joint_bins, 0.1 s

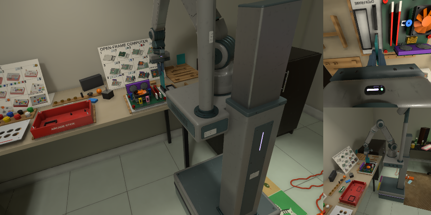R joints -32 25 -14 126 15 30 8, 435 157 129, 0 0 -100, 2 100 0, 6. Torso joints 538. Base. Camera -582 492 544, 81 -25 -52, -35 -93 -11

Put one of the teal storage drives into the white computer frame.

129 130 129 128 129 126 127 0 128 128 128 128
